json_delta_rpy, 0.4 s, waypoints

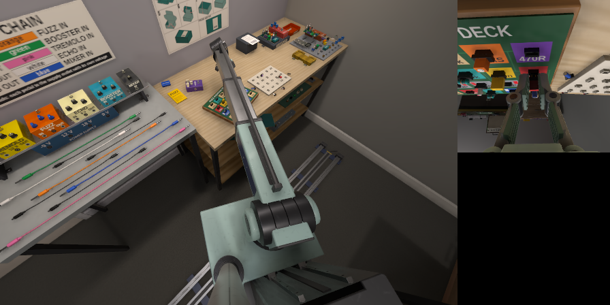R 888 -138 60, -43 -37 -82, 66 -75 0, 13. Base. Camera 18 152 790, 47 -13 -87, -27 -96 0

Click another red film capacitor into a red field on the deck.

{"arm": {"position": {"x": -1.4, "y": -1.3, "z": -24.4}, "grip": 0.00}, "base": {"forward": 0.1, "left": -0.2, "turn_left": 0.0}}
